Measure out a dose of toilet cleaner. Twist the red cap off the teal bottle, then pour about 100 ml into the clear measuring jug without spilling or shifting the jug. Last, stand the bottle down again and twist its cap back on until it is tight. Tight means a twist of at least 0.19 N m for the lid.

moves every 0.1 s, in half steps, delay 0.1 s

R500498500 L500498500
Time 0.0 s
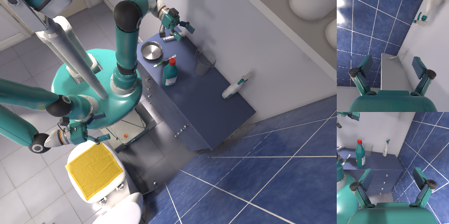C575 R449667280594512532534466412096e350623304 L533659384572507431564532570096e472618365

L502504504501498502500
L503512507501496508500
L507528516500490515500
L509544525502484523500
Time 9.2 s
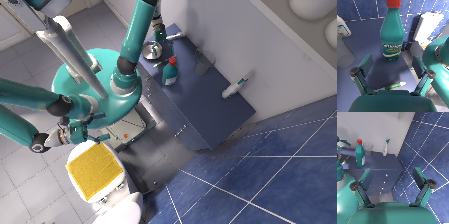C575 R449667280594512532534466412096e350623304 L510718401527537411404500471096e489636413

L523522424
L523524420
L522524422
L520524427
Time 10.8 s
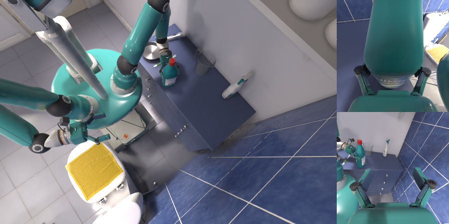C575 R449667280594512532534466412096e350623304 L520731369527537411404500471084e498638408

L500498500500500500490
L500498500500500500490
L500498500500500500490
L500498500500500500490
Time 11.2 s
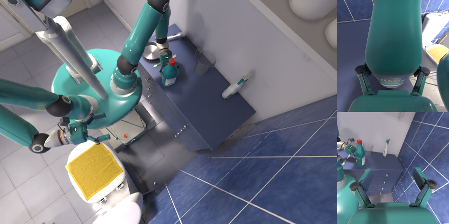C575 R449667280594512532534466412096e350623304 L520731369527537411404500471082e498638409

hold
hold
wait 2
R501498502501498502466 L500492500
R504500505502494505500 L503486497
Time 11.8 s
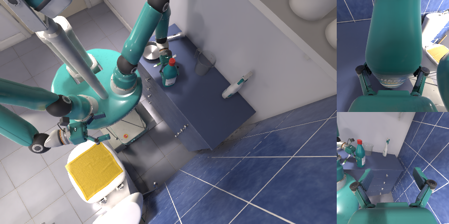C575 R449667280594512532534467412096e350623304 L520731369527537411404500471082e498638409

R508502508505490511500 L509478485499502498500
R510504507505486515500 L515476474500504496500
R513508510505482522500 L525474458499508494500
R518510512505480526500 L536474443498510490500
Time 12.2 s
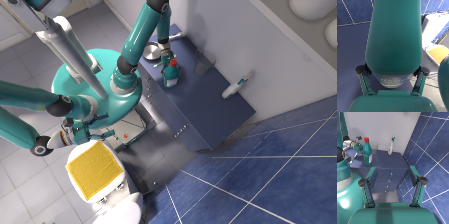C575 R451668282589520541545473415070e351623301 L522727365526537411404502473082e498636405

R520512511507482530500 L543480424499512487500
R518514507506482532500 L546488412499512487500
R519516504502484534500 L545490404498512486500
R522518501498488536500 L539492401498512486500
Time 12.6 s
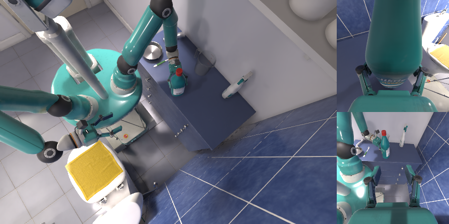C575 R456671284576538553561488422062e357622293 L532724348520534408402510482082e501635399

R524518496496492535500 L531492398499512487500
R525516493494494536500 L526490396499512487500
R528516490492498536500 L516490394499512487500
R531516486489502535500 L509492393499510487500
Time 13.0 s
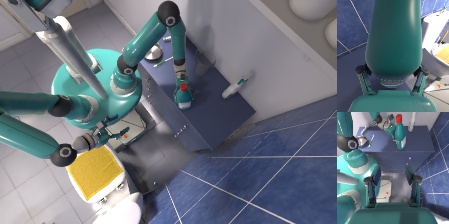C575 R461676283559559556567503426062e366622286 L539723325514531406402520492082e509637390

R534512483486506532500 L500490393499510487500
R539510480481510530500 L490490395499510487500
R543506479480514529500 L482490396500510489500
R548504479478518525500 L476490397500510489500
